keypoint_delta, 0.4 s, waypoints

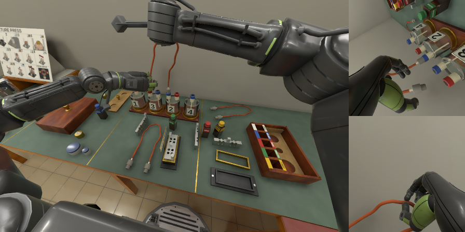R -39 98 509, -2 71 71, 0 -71 71, 0, tips 17 33 108, 19 51 109, 7 45 63, -10 43 56, -22 42 51. L -129 272 499, 17 29 94, -96 -16 23, 54, tips 15 -12 124, 24 -81 125, 6 -81 125, -10 -40 66, -21 -39 59. Base. Head 13 45. Camera 509, 0 71 71, 100 0 0

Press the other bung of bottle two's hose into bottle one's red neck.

R500500500t501508495i502492495m500500500r500500500l501500500 L503500513508507496488505501t500495500i500505500m500505500r500500500l500501500 E499500
